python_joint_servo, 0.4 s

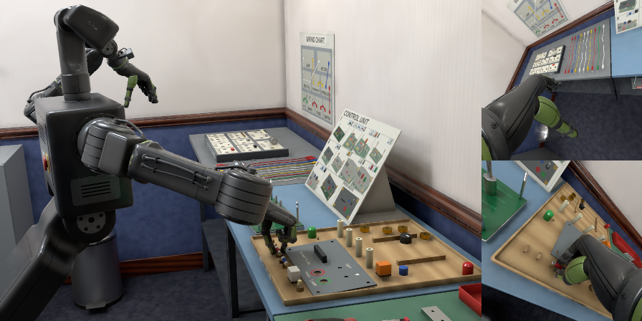R joints 69 56 -91 127 33 -83 92, 429 -216 23, -1 -2 -100, 97 -26 -1, 4, tips 15 31 125, 16 55 126, 7 44 74, -10 40 66, -21 39 59. L joints 109 104 -65 117 86 -99 29, 299 501 321, 0 0 -100, -94 -35 1, 96, tips 15 12 123, 21 -106 124, 4 -106 125, -13 -107 122, -28 -104 102. Torso joints 357. Base. Camera -176 -1339 579, 40 88 -25, 90 -42 -5
right.servo_j([1.207, 0.976, -1.593, 2.213, 0.569, -1.452, 1.605])
right.gripper.move(0.004)
right.move_thumb(0.015, 0.031, 0.125)
right.move_index(0.016, 0.055, 0.126)
right.move_middle(0.007, 0.044, 0.074)
right.move_ring(-0.010, 0.040, 0.066)
right.move_little(-0.021, 0.039, 0.059)
left.servo_j([1.895, 1.811, -1.131, 2.041, 1.500, -1.733, 0.512])
left.gripper.move(0.096)
left.move_thumb(0.015, 0.012, 0.123)
left.move_index(0.021, -0.106, 0.124)
left.move_middle(0.004, -0.106, 0.125)
left.move_ring(-0.013, -0.107, 0.122)
left.move_little(-0.028, -0.104, 0.102)
torso.move(0.357)
base.move(0.000, 0.000, 0.000)

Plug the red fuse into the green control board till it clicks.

right.servo_j([1.206, 0.973, -1.593, 2.209, 0.572, -1.451, 1.603])
right.gripper.move(0.000)
right.move_thumb(0.016, 0.043, 0.122)
right.move_index(0.018, 0.045, 0.123)
right.move_middle(0.007, 0.044, 0.070)
right.move_ring(-0.010, 0.040, 0.062)
right.move_little(-0.020, 0.039, 0.055)
